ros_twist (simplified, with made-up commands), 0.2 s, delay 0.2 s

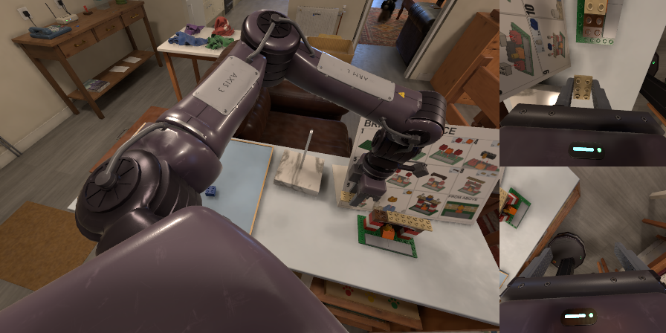R 471 -303 352, 3 -2 -100, -10 -100 1, 110. L 519 134 128, -1 1 -100, -80 -60 0, 31. Base. Head 54 50. Camera 101 61 634, 37 51 -77, 81 -59 0

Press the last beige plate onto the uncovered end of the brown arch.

right_twist: {linear: {x: -0.001, y: -0.005, z: -0.001}, angular: {x: 0.01, y: 0.00, z: 0.00}}
right_gripper: {position: 0.110}
left_twist: {linear: {x: 0.076, y: -0.129, z: -0.019}, angular: {x: 0.00, y: 0.00, z: 0.00}}
left_gripper: {position: 0.000}
cmd_vel: {linear: {x: 0.000, y: 0.000}, angular: {z: 0.00}}
head: {pan: 0.00, tilt: 0.00}
